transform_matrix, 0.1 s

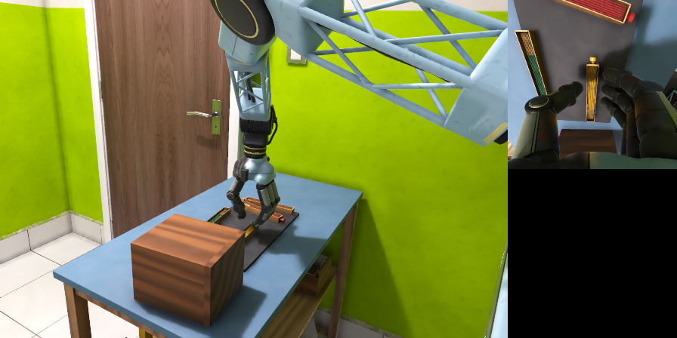R 755 -284 854, 0 1 -100, -98 -21 -1, 33, tips 0 -29 176, 30 27 178, 0 27 179, -30 27 178. Camera 193 476 1315, 56 -76 -32, -79 -61 5
matrix: 0.207 -0.978 0.005 0.755 -0.978 -0.207 0.006 -0.284 -0.005 -0.006 -1.000 0.854; gripper: 0.033; thumb: 0.000 -0.029 0.176; index: 0.030 0.027 0.178; middle: 0.000 0.027 0.179; ring: -0.030 0.027 0.178

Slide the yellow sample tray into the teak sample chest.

matrix: 0.206 -0.979 0.002 0.755 -0.979 -0.206 -0.002 -0.284 0.003 -0.001 -1.000 0.843; thumb: 0.000 -0.030 0.176; middle: 0.000 0.027 0.178
